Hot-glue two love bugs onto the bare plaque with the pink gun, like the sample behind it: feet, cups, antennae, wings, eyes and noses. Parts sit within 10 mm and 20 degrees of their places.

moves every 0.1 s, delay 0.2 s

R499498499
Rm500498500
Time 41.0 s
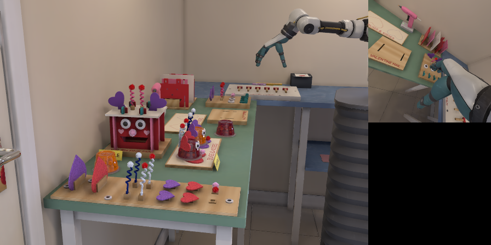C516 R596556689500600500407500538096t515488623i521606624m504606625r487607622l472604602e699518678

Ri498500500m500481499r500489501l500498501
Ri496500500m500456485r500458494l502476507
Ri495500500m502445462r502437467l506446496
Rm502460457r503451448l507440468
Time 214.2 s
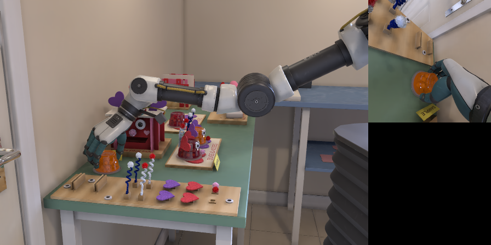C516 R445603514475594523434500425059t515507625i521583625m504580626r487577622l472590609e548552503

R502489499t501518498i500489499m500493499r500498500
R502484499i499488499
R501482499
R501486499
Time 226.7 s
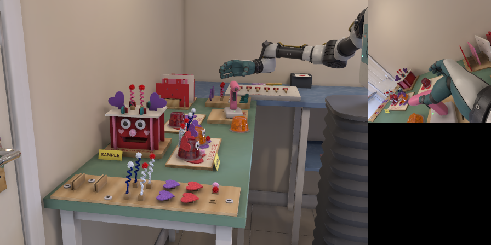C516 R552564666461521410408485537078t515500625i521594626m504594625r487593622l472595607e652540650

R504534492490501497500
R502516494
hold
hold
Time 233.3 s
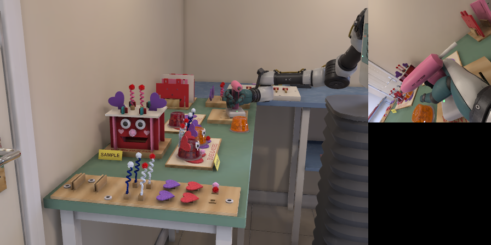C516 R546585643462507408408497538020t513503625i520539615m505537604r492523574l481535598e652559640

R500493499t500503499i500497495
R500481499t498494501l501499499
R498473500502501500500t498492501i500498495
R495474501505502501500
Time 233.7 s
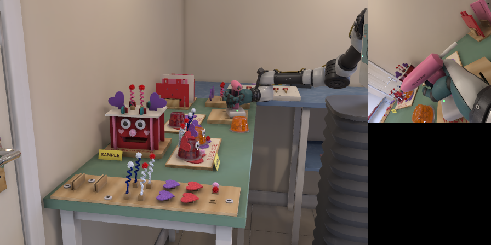C516 R546585643462507408408497538000t516522623i519536608m505537603r493523573l481535597e652559640

R489482504511503502500
R480490510520506503500
R471496516528509504500
R466501519533510506500
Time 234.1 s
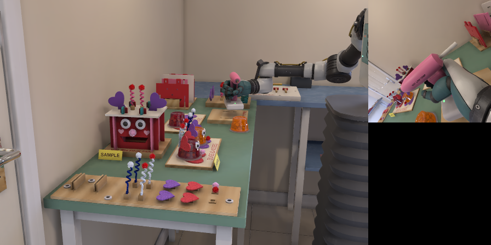C516 R543577645459514410409492540005t515515624i519534604m505537603r493523573l482535597e654554643

R467503518531509506500
R472504515526508504500
R476505512522507503500
R477506512523507502500
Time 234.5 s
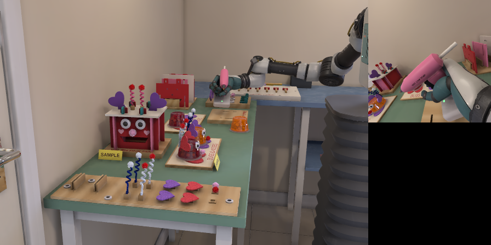C516 R530579653447543427415469543006t515515624i519534604m505537603r493523573l482535597e647557641

R472506514527507503500
R466506517533508503500
R462507518536508504500
R462509518537509504500
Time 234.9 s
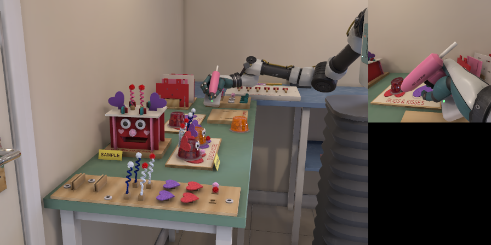C516 R518583660438563453421450536006t515515624i519534604m505537603r493523573l482535597e636563635

R467509515533508503500
R476508509526506502500
R486504504517503501500
R494501501i500499498
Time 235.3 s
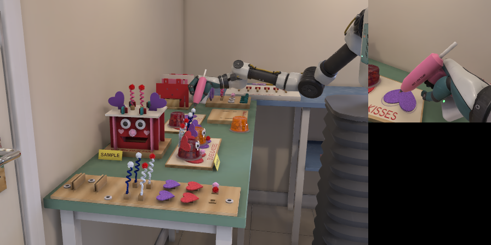C516 R505587667433572485426436520006t515514624i519534604m505537603r493523573l482535597e625565628

R499498500503501500500
hold
hold
hold
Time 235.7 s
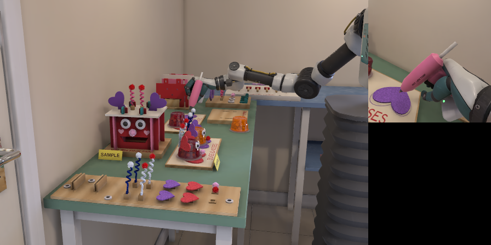C516 R503589669432573494427433515006t515514624i519533603m505537603r493523573l482535597e620566626

hold
hold
R502497498
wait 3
Ri500498495m500498493
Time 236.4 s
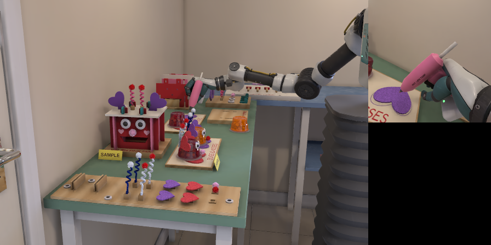C516 R503589668432573494427433515005t515515624i519533602m505537603r493523573l482535597e621566625

hold
Ri500499495
Ri500499497
Ri500500497
Ri500499497
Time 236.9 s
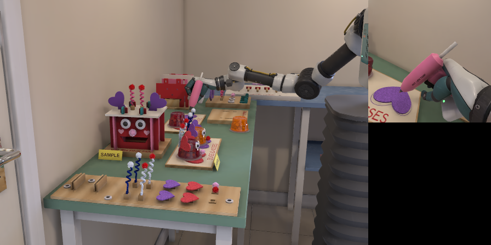C516 R503589669432573494427433515004t515515624i519532596m505535596r493523573l482534597e621566625

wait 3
R500502501500502500500
R498506503501503500500
R497509504501503500500
R498507503501503501500
R500505501
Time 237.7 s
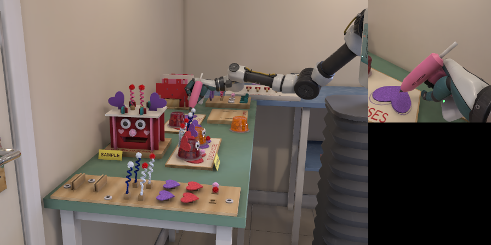C516 R502591669432573496428433516004t515515624i519532596m505535596r493523573l482534597e620566625

R501503499500501500500
hold
hold
hold
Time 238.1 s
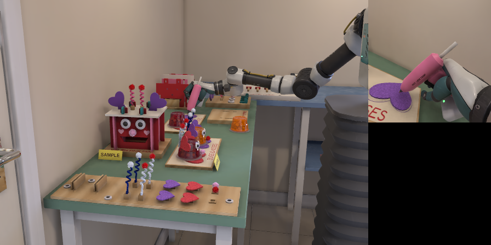C516 R501594671431572498429432518004t515515624i519532596m505535596r493523573l482534597e618566624

Ri500499494m501497492
Ri500498493m500493487
Rm500494487
Ri500498496m500494487
Rt500502500m500495487
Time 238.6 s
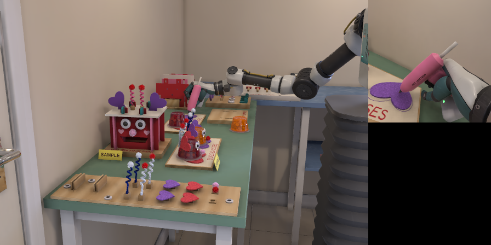C516 R501594671431572497429432518003t515515624i519532593m506533592r493522573l482534597e618566624

Ri500499498m500495487
Rl501500499
hold
hold
Ri499499493m500496489l501500499
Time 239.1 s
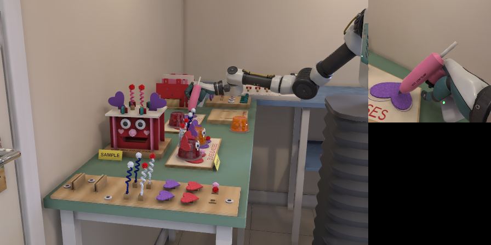C516 R501594671431572497429432518002t515515624i519531592m505533589r493522572l482534596e618566624

hold
Ri500499495l501500498
hold
Rl501500498
Rt500502500
Rl501500498
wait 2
Ri500499493m500497489
Rm500496489
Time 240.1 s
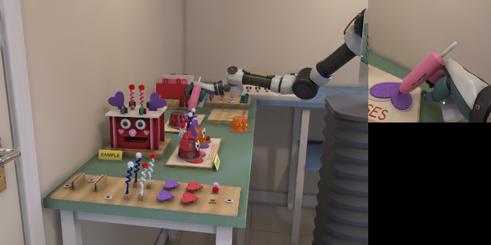C516 R501594671431572497429432518002t515515624i519531590m505533588r493522572l481534593e618566624

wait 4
Rt500502500
hold
hold
R501497497
R500497494
R500497490
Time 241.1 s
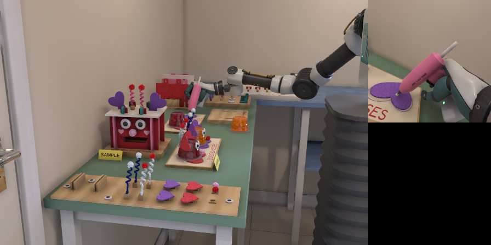C516 R501594671431572497429432518003t515515624i519532588m505533587r493522572l481534593e618566624

R499497489
R500497491
hold
hold
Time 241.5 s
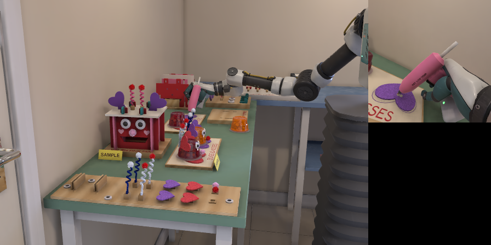C516 R501594667431572497429432518003t515515624i519532588m505533587r493522572l481534593e619568622

hold
Ri500501506m500502508
Rm500506511
Ri500501506m500508512
Ri500500505m500506510
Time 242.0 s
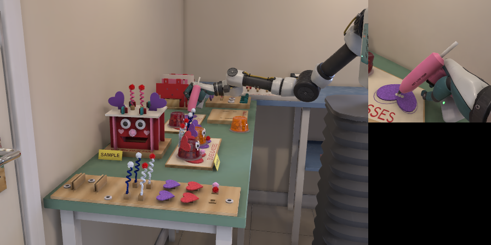C516 R501594667431572497429432518003t515515624i519532590m505534589r493522572l481534593e619568622

Ri500499504m500499505l502500498
Rt500501500i500500504m500497502
Rm500496500l502500497
hold
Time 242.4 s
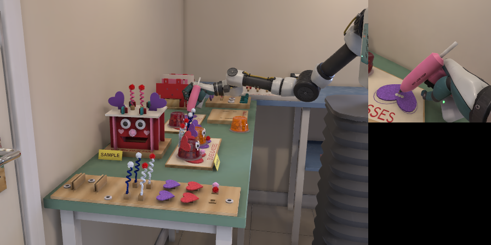C516 R501594667431572497429432518006t515515624i519533599m505540603r493522573l481535593e619568622

hold
R504485499499500500500
R509472498496499500500
R521459492484495498500
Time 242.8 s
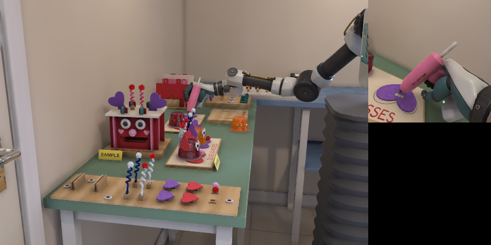C516 R501594667431572497429432518004t515515624i519533601m505536603r493522573l481535591e619568622

R534457484471491496500
R544461479460489495500
R548469475455488495500
R545479476457488496500
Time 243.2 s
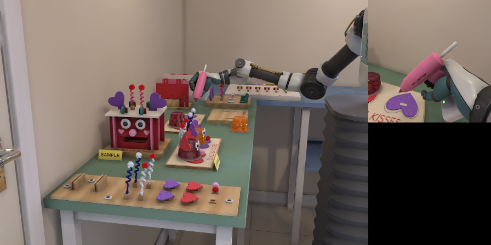C516 R512579662435569469424443532004t515515624i519533601m505536603r493522573l481535591e632565632

R540486478462489496500
R540497478462490496500
R543506474459489495500
R542513475461490495500
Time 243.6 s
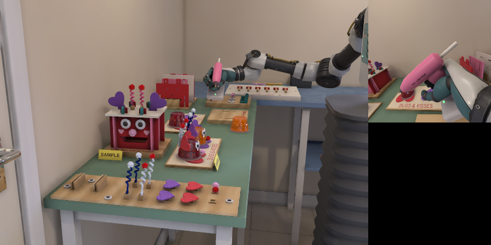C516 R526573654444549433417464544004t515515624i519533601m505536603r493522573l481535591e644558640

R537516479466492497500
R525521486477495499500
R513526492487497500500
R505524496
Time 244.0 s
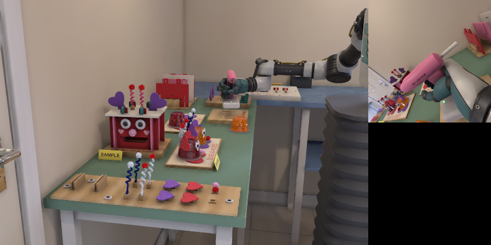C516 R541577644454514412411491545004t515515624i519533601m505536603r493522573l481535591e654554643

R501517498
R501508499
hold
R501500499
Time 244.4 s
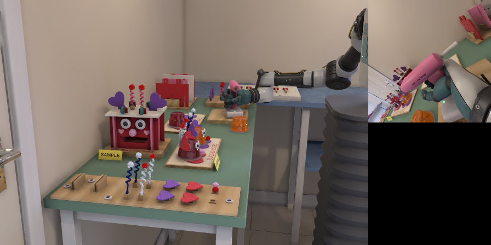C516 R543585643456507411410494544004t515515624i519533601m505536603r493522573l481535591e652560639

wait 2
R500500499r500500497l502500499
Rt500501500r500500499l501500500
R500500499499500500500t500498500i500502501m500502501r499501501l499501500
Rt500496500i500503502m500504501r499503501l499502501
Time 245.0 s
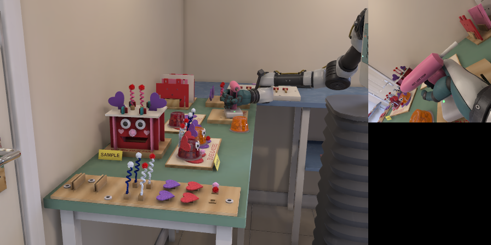C516 R543586643456508411410493544004t515515624i519533601m505536603r493522573l480535592e652560639

Rt500491501i501514510m500513507r498508511l497510506
R501499500t501478500i502531519m499539518r496545540l498528518
R505498509t501476498i501540520m499542518r494572542l496542517
R511496522t502480496i500534512m499531511r497552528l496537508
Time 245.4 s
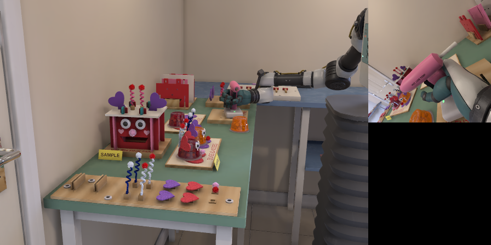C516 R543586643456508411410493544014t515511624i520538605m505542606r492525578l478539594e652560639

R519494540t499497500i500525505m499518504r500525506l499522499
R524488550501500500500t499508501i500515501m500510501r501505501l499515497
R521471545508498500500t499513502m500507501r500504501
R514451530516495501500t500511500i500504499r500504500l499506498
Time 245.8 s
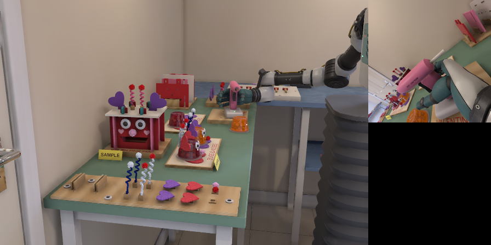C516 R548585654456507411410494544083t516488623i521586626m504587625r487588621l473585610e650556642

R505428506527490502500i500502500l500502499
R500414487535486502500m500501500
R497413464541481505500
R496423449543476508500
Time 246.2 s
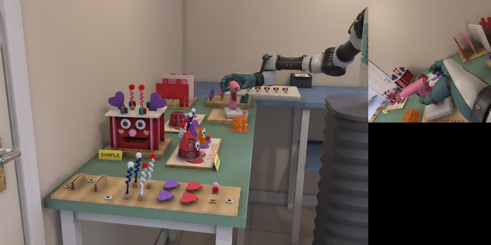C516 R552571664461523411408485537076t515501624i521592625m504592625r488592621l473591609e652545648

R495445447537474512500
R494467455529474513500
R503497453527474509500
R515522443533473503500
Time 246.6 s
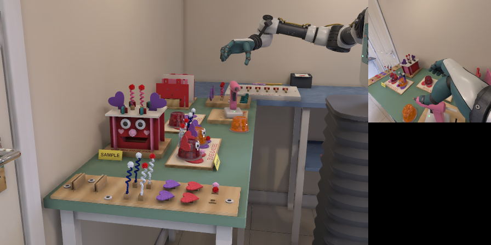C516 R552542647482568429407465491076t515502624i521592626m504592625r488592621l473591609e654527653

R525550436539471502500
R525569439540469507500
R514577451539470514500
R500574463536472520500
